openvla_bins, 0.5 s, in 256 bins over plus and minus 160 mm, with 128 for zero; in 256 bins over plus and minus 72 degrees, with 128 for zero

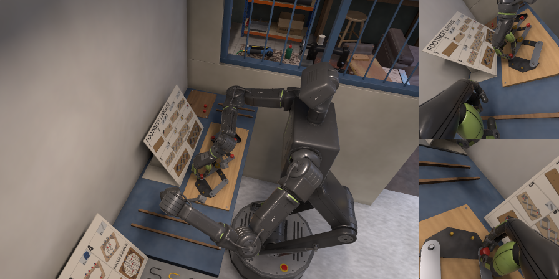R -37 167 1390, -3 70 72, -99 5 -9, 10, tips 15 33 124, 24 58 125, 7 59 125, -10 43 56, -22 42 51. L -132 269 1173, -4 70 71, 17 71 -69, 18, tips 17 -24 106, 17 -70 108, 6 -43 74, -10 -40 66, -21 -39 60. Base. Camera 1950, 4 -70 -71

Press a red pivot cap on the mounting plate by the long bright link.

127 129 130 128 128 128 0 129 136 125 127 124 126 127 124 126 128 128 128 128 128 128 128 128 128 128 128 128 47 128 128 128 128 128 128 128 128 128 128 128 128 128 128 128 128 128 128
